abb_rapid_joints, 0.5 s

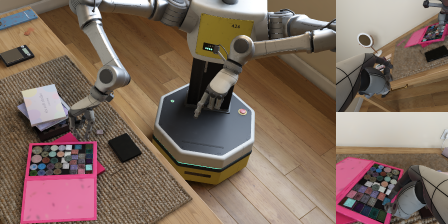R joints 104 80 -114 111 58 -70 146, 707 -451 66, 41 13 -90, 24 -97 -3, 3, tips 16 37 135, 17 65 135, 7 47 80, -11 44 71. L joints 117 53 -94 124 65 -57 86, 597 -29 183, 16 -8 -98, -89 41 -18, 0, tips 27 -85 102, 31 -118 131, 6 -44 71, -10 -41 63. Torso joints 448. Camera 1711 -99 1319, -68 -4 -73, -14 99 8
T_ROB_R: MoveAbsJ [103.7,80.0,-114.1,110.8,58.5,-70.1,146.1], vmax, fine, tool0;
T_ROB_R: g_MoveTo 2.9;
T_ROB_R: Set_thumb [16.3,36.9,134.5];
T_ROB_R: Set_index [16.8,64.6,135.4];
T_ROB_R: Set_middle [6.9,47.4,80.4];
T_ROB_R: Set_ring [-10.7,43.6,71.1];
T_ROB_L: MoveAbsJ [117.2,53.0,-94.0,124.2,64.6,-56.7,86.4], vmax, fine, tool0;
T_ROB_L: g_MoveTo 0.0;
T_ROB_L: Set_thumb [27.2,-85.2,102.3];
T_ROB_L: Set_index [31.1,-118.4,131.0];
T_ROB_L: Set_middle [5.5,-43.9,70.8];
T_ROB_L: Set_ring [-10.5,-40.6,63.0];
Set_torso [447.7];

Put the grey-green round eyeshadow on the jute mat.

T_ROB_R: MoveAbsJ [100.7,73.2,-113.6,94.5,61.8,-63.4,138.8], vmax, fine, tool0;
T_ROB_R: g_MoveTo 3.2;
T_ROB_R: Set_thumb [16.5,37.6,134.6];
T_ROB_R: Set_index [16.5,64.6,135.4];
T_ROB_R: Set_ring [-10.7,43.5,71.2];
T_ROB_L: MoveAbsJ [117.4,53.1,-93.9,124.3,64.9,-56.7,86.3], vmax, fine, tool0;
T_ROB_L: Set_thumb [27.2,-84.9,102.6];
T_ROB_L: Set_index [31.3,-118.3,131.6];
T_ROB_L: Set_middle [5.7,-43.7,69.6];
T_ROB_L: Set_ring [-10.5,-40.7,63.0];
Set_torso [446.4];
